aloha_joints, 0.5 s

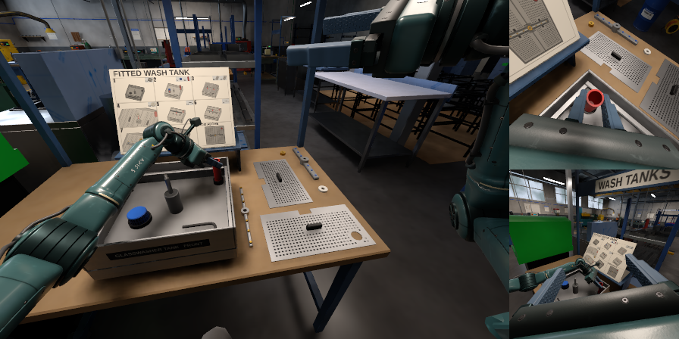R joints 66 44 -7 130 -104 75 9, 409 -151 498, 72 70 -7, 68 -67 29, 110. L joints 68 9 -41 52 -112 69 -36, 684 25 146, 36 -62 -70, -86 -50 0, 27. Torso joints 347. Base. Head -10 34. Camera 114 -15 493, 82 -14 -56, -17 -99 0
[1.180, 0.156, -0.708, 0.901, -1.953, 1.201, -0.624, 0.24, 1.151, 0.767, -0.125, 2.276, -1.812, 1.308, 0.151, 1.00, 0.347, 0.000, 0.000, 0.000, -0.170, 0.596]

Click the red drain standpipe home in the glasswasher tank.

[1.159, 0.138, -0.718, 0.842, -1.952, 1.172, -0.665, 0.15, 1.151, 0.764, -0.132, 2.263, -1.815, 1.305, 0.142, 1.00, 0.345, 0.000, 0.000, 0.000, -0.170, 0.596]
